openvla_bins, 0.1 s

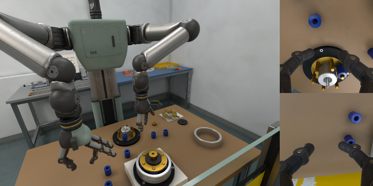R -193 236 480, 7 93 35, 92 -19 33, 40, tips 0 -30 145, 23 103 129, 0 28 147, -23 103 129. L 18 162 719, 6 94 35, -36 35 -87, 40, tips 0 30 145, 23 -103 129, 0 -28 146, -23 -102 129. Base. Camera 494, -6 -93 -36

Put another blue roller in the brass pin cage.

128 128 128 128 128 128 80 128 128 128 128 128 128 128 128 128 128 128 128 139 130 130 126 93 115 81 128 128 128 128 128 128 128 128 128 128 128 128 128 128 128
